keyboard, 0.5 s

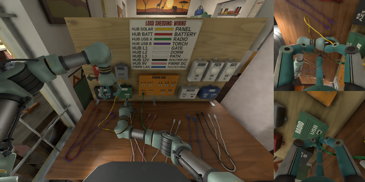R -82 515 544, 4 -3 100, -2 100 3, 1, tips 0 -10 145, 7 4 144, -6 3 144. L -155 341 420, 0 100 0, -50 0 86, 32, tips 0 24 132, 21 -11 132, -21 -12 132. Base. Head 0 36. Camera 609, 0 59 81, 100 0 0

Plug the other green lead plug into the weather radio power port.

R> a1 f1 w14 i2 e1 x1
